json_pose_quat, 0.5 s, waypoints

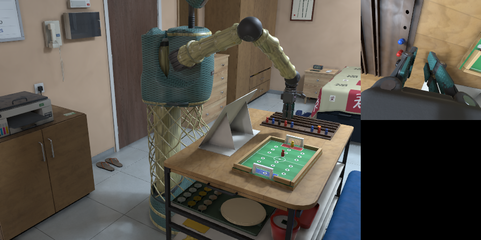R 702 -82 114, 0 0 -100, -23 -97 0, 28. Base. Camera 827 -1996 749, -37 86 -34, 92 39 -1
{"arm": {"position": [0.702, -0.082, 0.114], "rotation": [0.001, 0.993, -0.115, 0.000], "gripper": 0.028}, "base": [0.000, 0.000, 0.000]}

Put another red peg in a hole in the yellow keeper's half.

{"arm": {"position": [0.573, 0.014, 0.086], "rotation": [0.000, 0.994, -0.111, 0.000]}}
